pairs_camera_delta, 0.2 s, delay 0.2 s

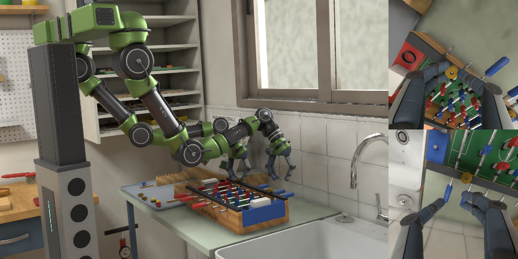R 338 183 1696, 7 99 13, -77 -3 64, 31, tips 0 -25 146, 12 24 146, -12 24 147. L 196 210 1890, 9 99 12, 89 -2 -46, 14, tips 0 16 144, 12 -15 146, -12 -16 146. Base. Camera 589, -7 -99 -13

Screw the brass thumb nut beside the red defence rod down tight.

R: position x=+0 y=+0 z=+0 grip=+1 thumb thumb_x=+0 thumb_y=+0 thumb_z=+0 index index_x=+0 index_y=-1 index_z=+0 middle middle_x=+0 middle_y=+0 middle_z=+0 | L: position x=+0 y=+0 z=+0 rotation rx=+0.0 ry=+0.5 rz=-0.1 grip=+7 thumb thumb_x=+0 thumb_y=+4 thumb_z=+0 index index_x=+0 index_y=-4 index_z=+0 middle middle_x=+0 middle_y=-4 middle_z=+0 | base forward=+0 left=+0 turn_left=+0.0
